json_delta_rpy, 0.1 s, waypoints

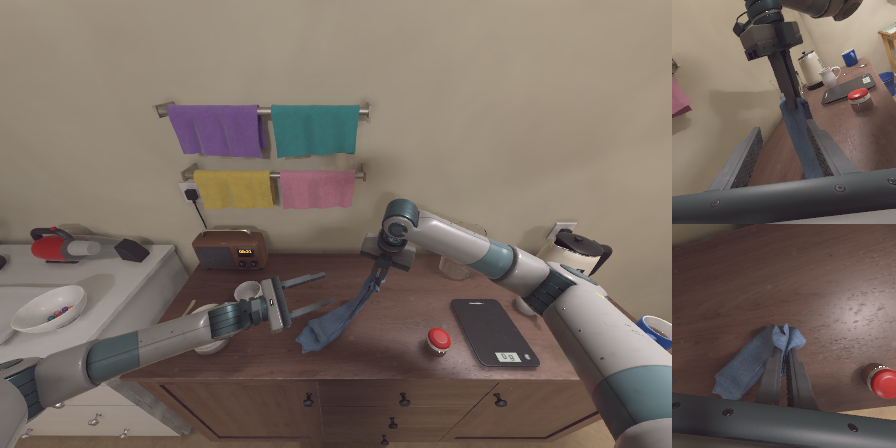R 599 -119 274, 17 8 -98, -34 -93 -14, 8. L 560 31 286, 44 -90 -9, -85 -38 -37, 65. Base. Head 0 35. Camera 144 1 802, 82 0 -58, 0 -100 0

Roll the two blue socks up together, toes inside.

{"right": {"position": {"x": 3.4, "y": 6.0, "z": 54.4}, "rotation": {"roll": 6.2, "pitch": -4.6, "yaw": -7.6}, "grip": 0.05}, "left": {"position": {"x": -0.3, "y": -0.1, "z": 0.4}, "rotation": {"roll": -0.1, "pitch": 0.4, "yaw": 0.0}}, "base": {"forward": 0.7, "left": -0.8, "turn_left": 0.0}, "head": {"pan": -0.1, "tilt": 0.0}}
